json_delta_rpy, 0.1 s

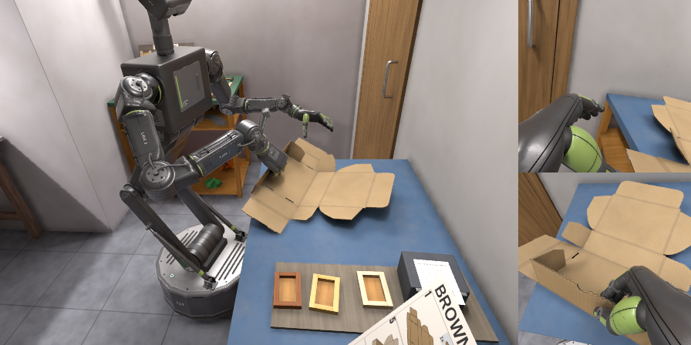R 428 -40 101, -40 51 -77, 91 14 -38, 0, tips 19 44 123, 21 56 125, 4 54 124, -12 51 120, -28 54 109. L 502 317 76, 50 -67 -55, -86 -43 -26, 96, tips 15 13 123, 21 -104 125, 4 -106 126, -12 -107 122, -28 -104 102. Base. Camera 801 -939 694, -36 76 -54, 92 39 -6

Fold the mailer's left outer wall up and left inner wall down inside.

{"left": {"position": {"x": -0.2, "y": -0.9, "z": -10.4}}}
